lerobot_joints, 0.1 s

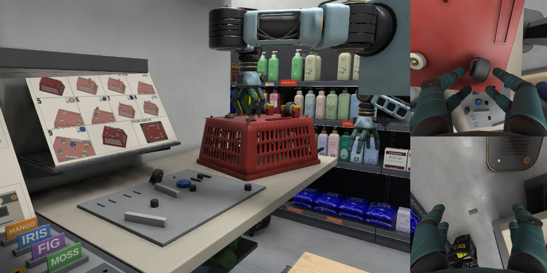R joints -12 15 7 126 17 -114 -87, 334 -301 46, 0 0 -100, 0 100 0, 112, tips 19 -66 131, 19 66 131, -19 66 131, -19 -66 131. L joints 90 57 -89 111 -89 91 -118, 447 221 215, 0 0 -100, -99 -15 0, 46, tips 18 32 131, 19 -30 131, -19 -20 129, -19 21 129. Torso joints 742. Base. Camera -363 887 303, 84 -51 -17, -52 -85 0
{"right_j1.pos": -11.7, "right_j2.pos": 14.7, "right_j3.pos": 7.2, "right_j4.pos": 125.6, "right_j5.pos": 17.4, "right_j6.pos": -114.5, "right_j7.pos": -86.8, "right_grip.pos": 100, "right_thumb_x.pos": 18.6, "right_thumb_y.pos": -65.8, "right_thumb_z.pos": 131.2, "right_index_x.pos": 18.6, "right_index_y.pos": 65.7, "right_index_z.pos": 131.2, "right_middle_x.pos": -18.6, "right_middle_y.pos": 65.7, "right_middle_z.pos": 131.2, "right_ring_x.pos": -18.6, "right_ring_y.pos": -65.7, "right_ring_z.pos": 131.2, "left_j1.pos": 90.3, "left_j2.pos": 57.0, "left_j3.pos": -89.4, "left_j4.pos": 110.9, "left_j5.pos": -89.4, "left_j6.pos": 90.7, "left_j7.pos": -117.6, "left_grip.pos": 41, "left_thumb_x.pos": 18.2, "left_thumb_y.pos": 31.6, "left_thumb_z.pos": 130.9, "left_index_x.pos": 18.6, "left_index_y.pos": -30.1, "left_index_z.pos": 131.1, "left_middle_x.pos": -18.6, "left_middle_y.pos": -20.5, "left_middle_z.pos": 129.1, "left_ring_x.pos": -18.6, "left_ring_y.pos": 20.5, "left_ring_z.pos": 129.3, "t1.pos": 742.4, "forward.pos": 0.0, "left.pos": 0.0, "turn_left.pos": 0.0}

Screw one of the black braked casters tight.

{"right_j1.pos": -11.8, "right_j2.pos": 14.7, "right_j3.pos": 7.1, "right_j4.pos": 125.4, "right_j5.pos": 17.4, "right_j6.pos": -114.1, "right_j7.pos": -86.9, "right_grip.pos": 100, "right_thumb_x.pos": 18.6, "right_thumb_y.pos": -65.8, "right_thumb_z.pos": 131.2, "right_index_x.pos": 18.6, "right_index_y.pos": 65.7, "right_index_z.pos": 131.2, "right_middle_x.pos": -18.6, "right_middle_y.pos": 65.7, "right_middle_z.pos": 131.2, "right_ring_x.pos": -18.6, "right_ring_y.pos": -65.7, "right_ring_z.pos": 131.2, "left_j1.pos": 90.3, "left_j2.pos": 57.7, "left_j3.pos": -89.8, "left_j4.pos": 113.3, "left_j5.pos": -89.6, "left_j6.pos": 90.2, "left_j7.pos": -82.0, "left_grip.pos": 47, "left_thumb_x.pos": 18.2, "left_thumb_y.pos": 34.6, "left_thumb_z.pos": 130.9, "left_index_x.pos": 18.6, "left_index_y.pos": -34.6, "left_index_z.pos": 130.8, "left_middle_x.pos": -18.6, "left_middle_y.pos": -32.2, "left_middle_z.pos": 130.3, "left_ring_x.pos": -18.6, "left_ring_y.pos": 32.0, "left_ring_z.pos": 130.5, "t1.pos": 744.0, "forward.pos": 0.2, "left.pos": 0.1, "turn_left.pos": 0.0}
